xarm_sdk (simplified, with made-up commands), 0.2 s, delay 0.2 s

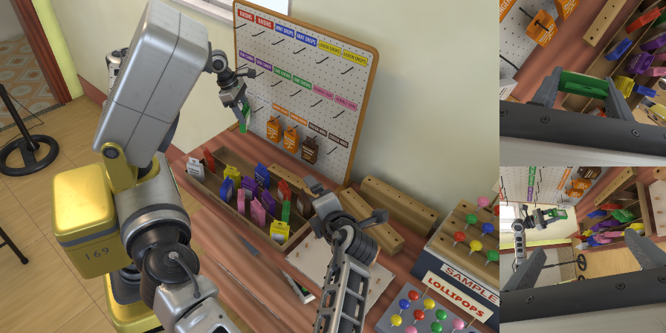R 405 -126 355, 23 85 -47, 26 -52 -81, 110. L 433 400 230, 32 -27 -91, -65 -76 0, 55. Base. Camera 62 -569 1002, 26 66 -70, 92 -38 -1
right.set_servo_cartesian([404.7, -125.7, 355.3, -120.0, -19.9, -3.9])
right.set_gripper_position(850)
left.set_servo_cartesian([433.0, 399.6, 229.8, -179.8, -24.6, -40.4])
left.set_gripper_position(422)
base.move(0.0, 0.0, 0.0)

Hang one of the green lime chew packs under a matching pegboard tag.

right.set_servo_cartesian([404.7, -125.8, 355.4, -120.0, -19.9, -3.9])
left.set_servo_cartesian([477.9, 398.3, 262.7, -180.1, -24.9, 0.2])
left.set_gripper_position(394)
base.move(-0.2, 0.0, 0.0)
